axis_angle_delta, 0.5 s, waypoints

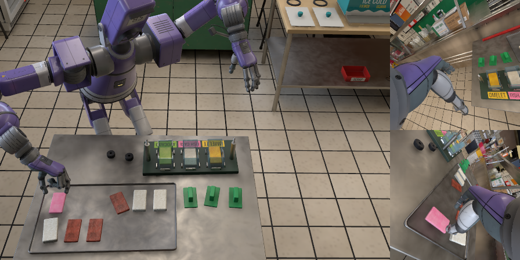R 469 -408 894, 32 -16 -93, 46 89 0, 34, tips 15 12 125, 15 80 126, 6 43 74, -10 41 66. L 500 294 1132, 0 0 -100, -100 0 0, 96, tips 15 12 123, 21 -106 124, 4 -106 125, -13 -107 122. Base. Camera 1419 -445 2019, -61 37 -70, 50 87 3

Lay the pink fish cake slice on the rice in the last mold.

right position: -0.1 -0.6 -4.2; rotation: -0.96 -0.20 -0.20 0.3; gripper: 3.5; thumb: 0.0 0.1 0.0; index: 0.0 -0.1 0.0; middle: 0.0 0.0 0.0; ring: 0.0 0.0 -0.1
left position: 0.0 0.0 0.1; rotation: 0.68 -0.74 0.00 0.1
base: 0.0 0.0 0.0
